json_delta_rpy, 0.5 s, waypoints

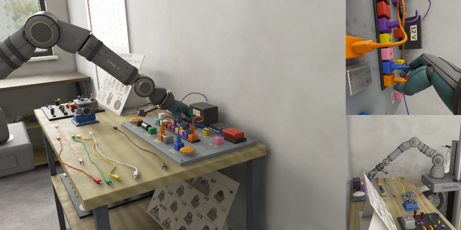R 652 -178 57, 27 -48 -83, 91 42 5, 11, tips 12 23 104, 13 56 105, 5 37 61. Base. Camera 136 -1035 378, 45 85 -26, 88 -48 -6

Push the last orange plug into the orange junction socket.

{"arm": {"position": {"x": -4.4, "y": 8.9, "z": 15.1}, "rotation": {"roll": -0.1, "pitch": 0.0, "yaw": 0.0}, "grip": 0.15, "thumb": {"thumb_x": 0.5, "thumb_y": -0.8, "thumb_z": 0.3}, "index": {"index_x": -0.2, "index_y": 1.7, "index_z": -0.1}, "middle": {"middle_x": 0.3, "middle_y": -0.1, "middle_z": 1.2}}, "base": {"forward": 0.0, "left": 0.1, "turn_left": 0.0}}
